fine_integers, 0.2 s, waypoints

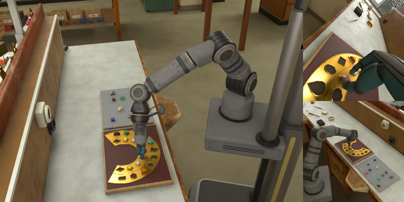R 384 361 39, 1 -2 -100, -13 99 -2, 11, tips 13 22 104, 13 56 106, 6 36 57. Base. Camera 155 1106 808, 20 -79 -57, -97 -23 -3
38447,36081,3851,-2051,31283,-327,1133,1265,2197,10448,1267,5551,10565,567,3629,5696,0,0,0

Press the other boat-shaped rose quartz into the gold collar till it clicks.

38868,34773,4494,-2047,31179,-1507,1128,1270,2205,10416,1223,5684,10543,565,3487,5964,8,-8,0
